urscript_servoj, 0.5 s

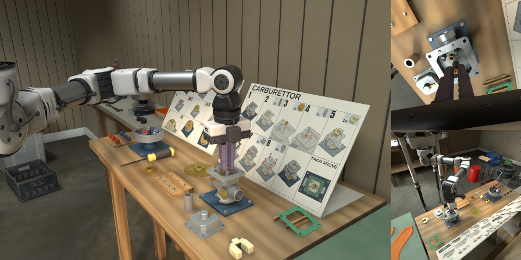R joints -52 92 86 104 88 93 -138, 742 -1 114, 1 0 -100, 100 -8 1, 9. Torso joints 643. Base. Camera 341 -644 462, 41 85 -32, 90 -44 -3
servoj([-0.9016, 1.5974, 1.5065, 1.8106, 1.5411, 1.6215, -2.4046])
rq_move(234)
set_torso([0.643])
set_base([0.000, 0.000, 0.0000])

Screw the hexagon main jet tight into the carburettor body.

servoj([-0.9023, 1.5988, 1.5076, 1.8140, 1.5439, 1.6197, -1.9108])
rq_move(255)
